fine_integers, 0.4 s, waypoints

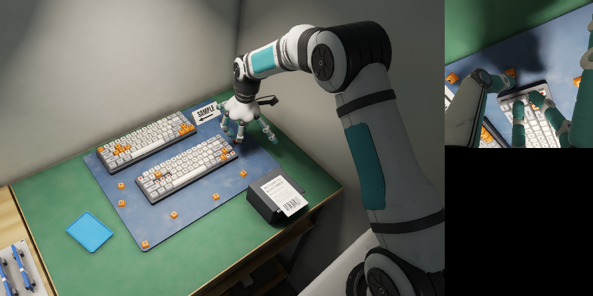R 648 -187 72, 2 2 -100, -21 98 2, 28, tips 0 -23 146, 113 -37 129, 14 16 147, -13 17 147, -113 -36 129. Base. Camera 107 383 895, 48 -45 -75, -63 -77 5
64843,-18740,7217,-3213,31040,312,2842,0,-2278,14603,11294,-3668,12897,1448,1648,14675,-1334,1739,14665,-11256,-3619,12902,0,0,0

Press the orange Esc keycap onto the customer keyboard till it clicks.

65768,-21098,6940,-3502,31037,186,2789,0,-2236,14656,11302,-3655,12899,1353,1691,14680,-1301,1796,14667,-11238,-3603,12912,-14,53,1
